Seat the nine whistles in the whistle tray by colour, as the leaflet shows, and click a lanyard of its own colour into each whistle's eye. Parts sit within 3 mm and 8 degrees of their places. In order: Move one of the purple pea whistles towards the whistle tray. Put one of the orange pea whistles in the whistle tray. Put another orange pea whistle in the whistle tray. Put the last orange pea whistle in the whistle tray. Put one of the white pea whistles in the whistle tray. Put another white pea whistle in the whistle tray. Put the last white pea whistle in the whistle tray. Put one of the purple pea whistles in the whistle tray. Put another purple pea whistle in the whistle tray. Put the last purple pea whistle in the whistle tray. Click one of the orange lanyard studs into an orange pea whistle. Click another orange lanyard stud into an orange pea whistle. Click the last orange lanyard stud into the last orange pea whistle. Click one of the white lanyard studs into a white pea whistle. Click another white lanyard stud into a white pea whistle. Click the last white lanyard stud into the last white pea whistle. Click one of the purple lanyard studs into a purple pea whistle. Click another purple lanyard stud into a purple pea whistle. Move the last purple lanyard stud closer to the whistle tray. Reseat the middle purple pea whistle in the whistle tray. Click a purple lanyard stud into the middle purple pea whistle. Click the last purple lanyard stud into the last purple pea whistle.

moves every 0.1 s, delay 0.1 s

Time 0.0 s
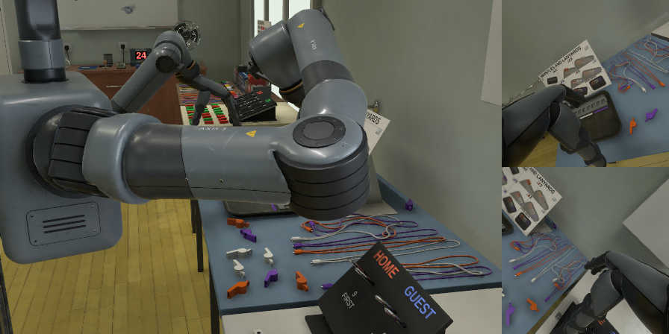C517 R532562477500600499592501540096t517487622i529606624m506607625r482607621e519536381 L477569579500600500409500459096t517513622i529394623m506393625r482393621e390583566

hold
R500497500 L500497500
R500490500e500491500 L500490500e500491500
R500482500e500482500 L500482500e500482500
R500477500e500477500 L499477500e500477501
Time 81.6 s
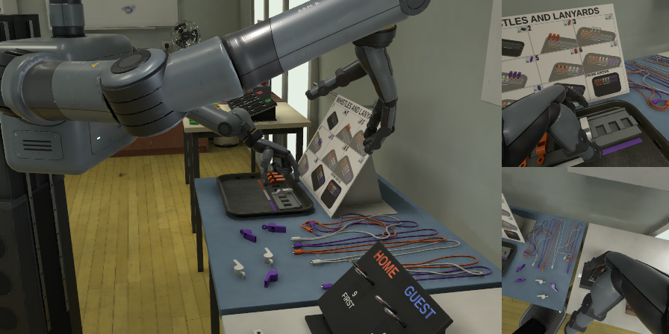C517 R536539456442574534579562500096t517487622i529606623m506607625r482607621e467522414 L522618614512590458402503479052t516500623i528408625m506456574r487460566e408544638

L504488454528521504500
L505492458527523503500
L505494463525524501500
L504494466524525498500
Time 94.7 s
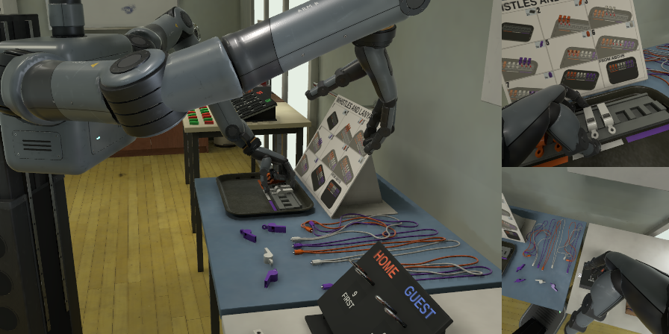C517 R536539456442574534579562500096t517487622i529606623m506607625r482607621e467522414 L522628627514590460403504474040t518493624i527416625m506456571r487459563e446511636

Lt500499500i500501500
Lt500501500i500499500
Lt500501500i500498500
Lt499502500i500497500
Lt500502500i500497500
L500495500t500506500i501494500m500500501r500500501
L500489499t500505500m500500502r500501502
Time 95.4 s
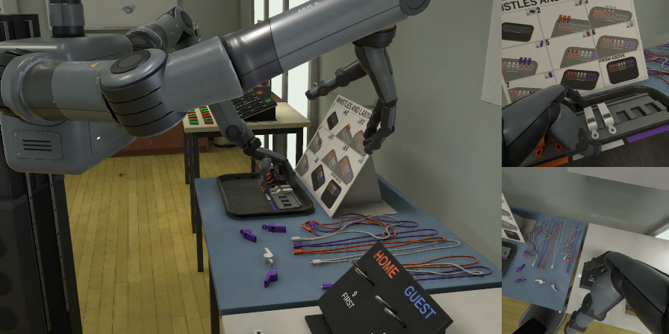C517 R537539456442574534579562500096t517487622i529606623m506607625r482607621e467522414 L522629627515590460403504474044t518495624i527414625m506456571r487459563e446511636

L500479496500503499500m500500503r500501503
L499471489501508500500t499501500
L496471472504516500500r500500502
L495475454506524498500m500500501
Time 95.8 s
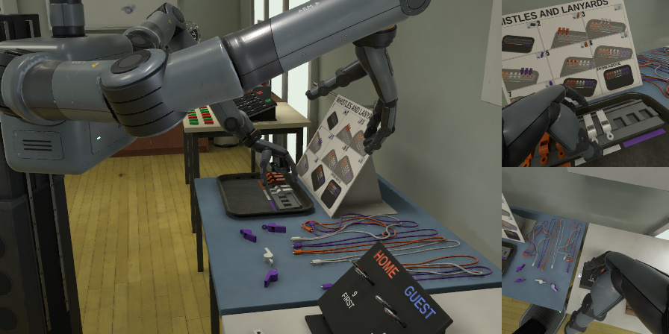C517 R537539456442574534579562500096t517487622i529606623m506607625r482607621e467522414 L522620625513591460402505480051t517500624i528408625m506456574r487460565e438507636

L494482447508528496500
L493489448508530494500
L493493452507531493500
L492496454506532492500
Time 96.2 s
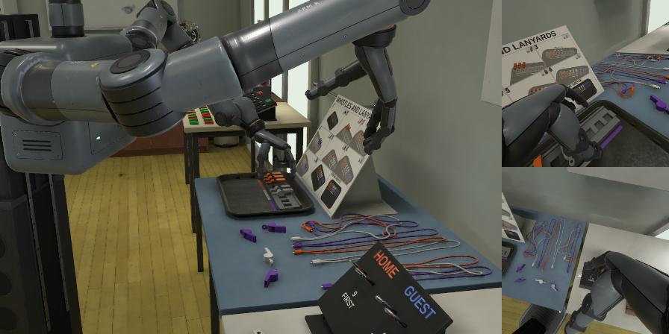C517 R536539456442574534579562500096t517487622i529606623m506607625r482607621e467522414 L519612605503595469403510520051t517500624i528408625m506456575r487460566e434504636

L492496455505533491500
L492496457504534492500
L492498458502534494500
L493500458502534495500
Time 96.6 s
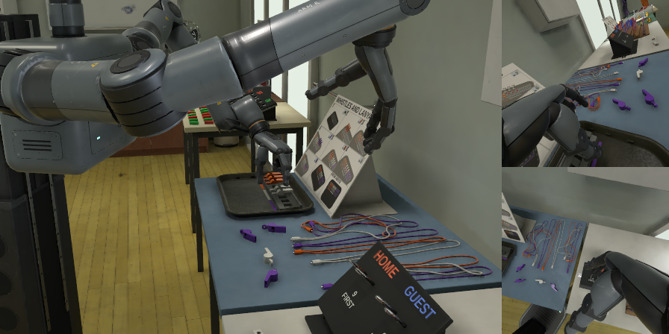C517 R536539456442574534579562500096t517487622i529606623m506607625r482607621e467522414 L516610586502597477425516565051t517500624i528408625m506456575r487460566e439506636

L495500458502535496500
L496501457502536498500
L497502457503535499500
L497503456504534500500e543523487
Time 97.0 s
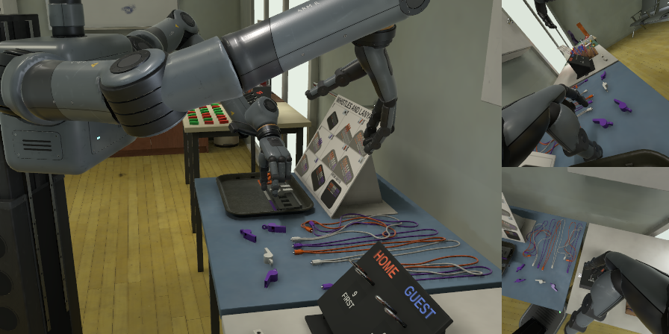C517 R536539456442574534579562500096t517487622i529606623m506607625r482607621e467522414 L513610567497598482469517594051t517500624i528408625m506456575r487460566e450514636

L498503454504535499500e548521480
L498503454504535499500e549519475
L498504453504534498500e549518468
L498504452504534497500e550515460
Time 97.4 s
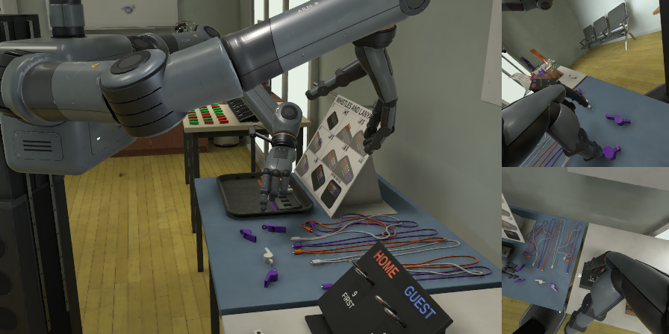C517 R537539456442574534579562500096t517487622i529606623m506607625r482607621e467522414 L512611551493599490514511598051t517500624i528408625m506456575r487460566e470524628

L498505450503534497500
L498506449501533497500
L497509453499530497500
L497511459499526497500
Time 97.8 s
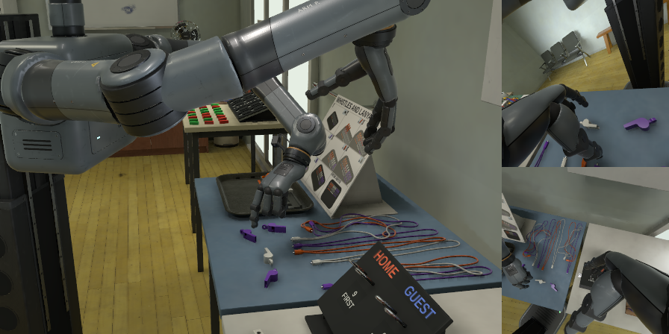C517 R537539456442574534579562500096t517487622i529606623m506607625r482607621e467522414 L512613529493600499562505579051t517500624i528408625m506456575r487460566e490531608

L497511474499518498500
L498509488499509499500
L499505497499504500500
hold
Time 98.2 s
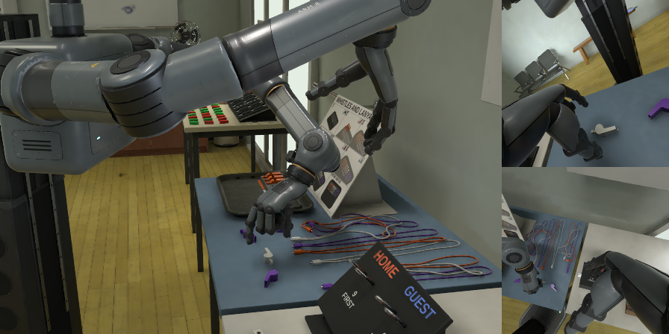C517 R537539456442574534579562500096t517487622i529606623m506607625r482607621e467522414 L511618514496600499585504553051t517500624i528408625m506456575r487460566e497536593

hold
L500500500
hold
hold
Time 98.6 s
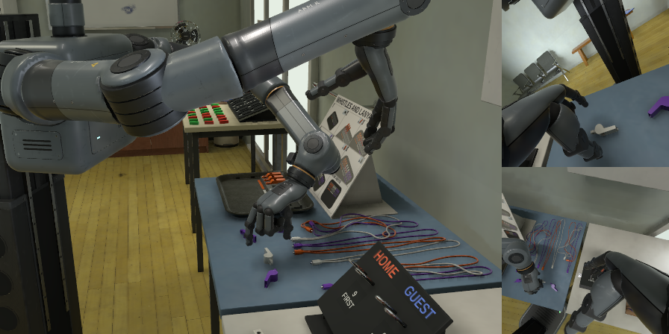C517 R537539456442574534579562500096t517487622i529606623m506607625r482607621e467522414 L511619514496600499585504552051t517500624i528408625m506456575r487460566e498537593

hold
L500501500t500495500i500504500
L500503500t500489500i499510500
L500506500500500499500t500488500i499511500
L500508500t500489500i499511500
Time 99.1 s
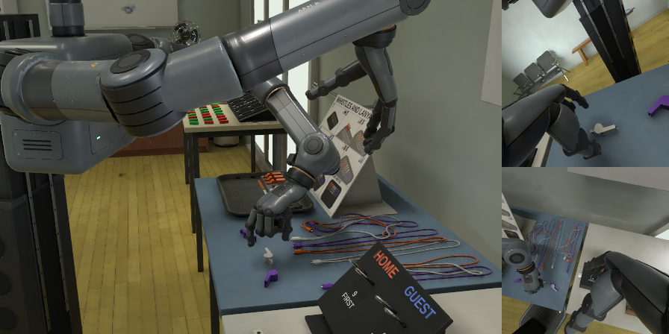C517 R537539456442574534579562500096t517487622i529606623m506607625r482607621e467522414 L511620514496600499585504552042t517493624i527414625m506456575r487460566e498537593

L500509501t500490500i499511500
L500510501t500491500i499505500
L499510501i499506500
L499510500t500498499i499508498m500500499
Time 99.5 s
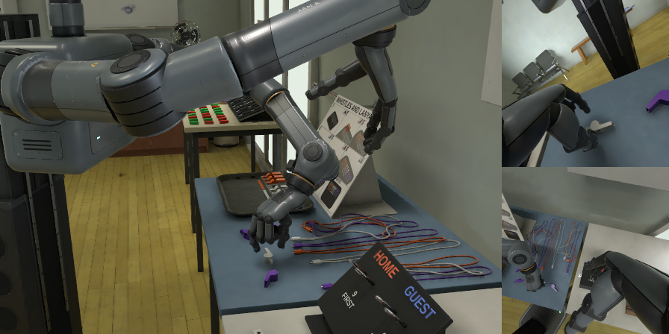C517 R537539456442574534579562500096t517487622i529606623m506607625r482607621e467522414 L511623514497600499585503552026t517483624i526425625m506456575r487460566e497539592

L500510500500500499500t500502500i500503500m500501500
L500510500t500499500i500503500m500501500
L500509500i500497501m500500501
L500507500t500498500
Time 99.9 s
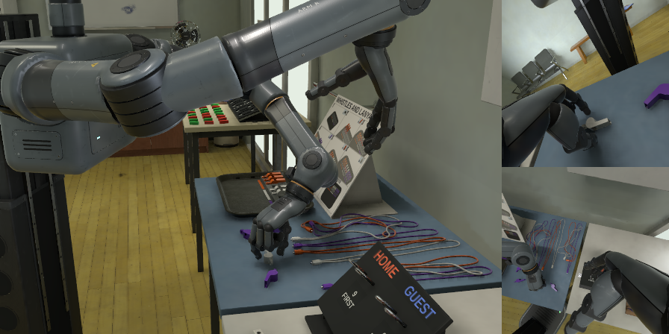C517 R537539456442574534579562500096t517487622i529606623m506607625r482607621e467522414 L511628514497600499585503552021t517481624i526430625m506457575r487460566e497541591

Li500498500
L500501500
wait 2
Lt500497500i500504500
Lt500495500i499506500
